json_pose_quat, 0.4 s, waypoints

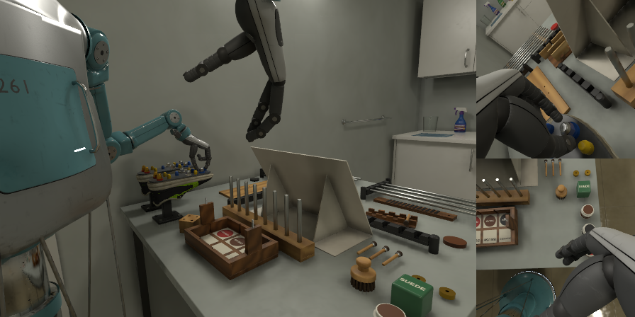R 412 -6 423, -72 23 -65, 69 19 -70, 96, tips 15 -12 123, 21 106 124, 4 106 125. L 188 646 190, 0 0 -100, -83 -56 0, 12, tips 15 -28 125, 15 -66 125, 6 -43 74. Base. Camera 482 -394 416, -13 97 -18, 99 13 -4
{"right": {"position": [0.412, -0.006, 0.423], "rotation": [0.377, -0.612, -0.673, 0.174], "gripper": 0.096, "thumb": [0.015, -0.012, 0.123], "index": [0.021, 0.106, 0.124], "middle": [0.004, 0.106, 0.125]}, "left": {"position": [0.188, 0.646, 0.190], "rotation": [0.001, -0.884, 0.467, 0.002], "gripper": 0.012, "thumb": [0.015, -0.028, 0.125], "index": [0.015, -0.066, 0.125], "middle": [0.006, -0.043, 0.074]}, "base": [0.000, 0.000, 0.000]}

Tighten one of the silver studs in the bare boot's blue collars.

{"right": {"position": [0.412, -0.006, 0.424]}, "left": {"rotation": [0.001, -1.000, 0.023, -0.001], "gripper": 0.011, "thumb": [0.016, -0.029, 0.125], "index": [0.015, -0.065, 0.125]}}
